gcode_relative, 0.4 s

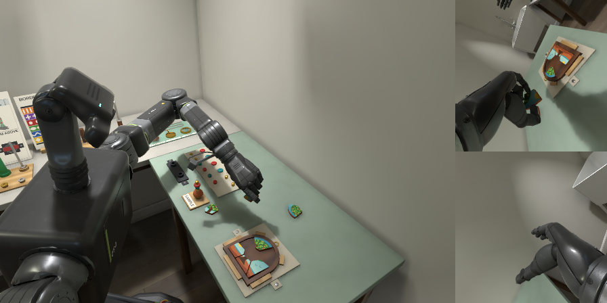R 476 -324 259, 55 83 9, 83 -56 0, 96, tips 15 -12 123, 21 106 124, 4 106 125, -13 107 122, -28 104 102. L 453 154 106, 47 4 -88, -34 93 -14, 19, tips 17 -23 107, 17 -69 108, 6 -44 63, -10 -43 55, -22 -42 51. Base. Camera 357 -440 678, 3 83 -56, 100 -5 -2

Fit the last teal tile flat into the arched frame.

T1 G91 G1 X0.9 Y-0.7 Z-0.6
T2 G91 G1 X-16.0 Y-74.6 Z-40.7 A-1.9 B22.0 C-3.6 S4.0
